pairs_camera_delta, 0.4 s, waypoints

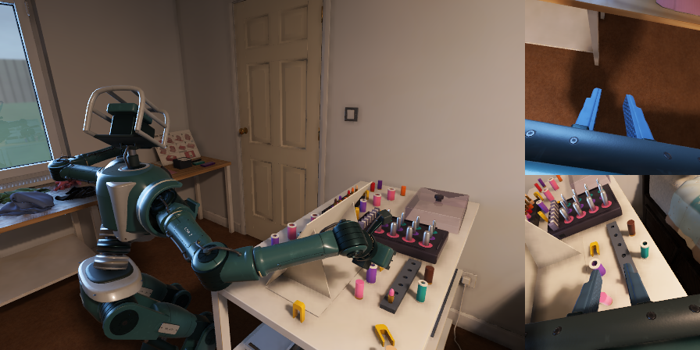R 308 212 755, 60 37 71, 67 26 -70, 33. L -780 11 1614, -32 73 61, 73 -23 65, 33. Base. Camera 603, -3 -95 -30

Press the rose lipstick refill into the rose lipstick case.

R: position x=+50 y=+75 z=+28 rotation rx=-11.9 ry=+2.6 rz=+10.5 | L: position x=+0 y=+0 z=+0 | base forward=+0 left=+0 turn_left=+0.0
